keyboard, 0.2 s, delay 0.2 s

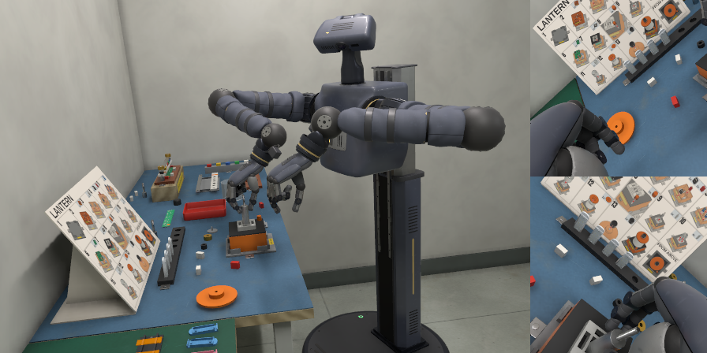R -97 433 1283, 0 100 0, -98 0 -18, 15, tips 14 31 124, 24 62 125, 6 60 124, -10 43 56, -22 42 51. L 18 363 1052, -1 100 0, 100 1 0, 15, tips 15 -26 125, 15 -68 125, 6 -43 74, -10 -40 66, -21 -39 60. Base. Camera 555, -2 26 97, 100 9 0

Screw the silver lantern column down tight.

R> r1 q21 z13 thumb 1 -4 0 index 0 1 0 middle 0 4 0 ring 0 -1 5 little 0 -1 2 L> x1
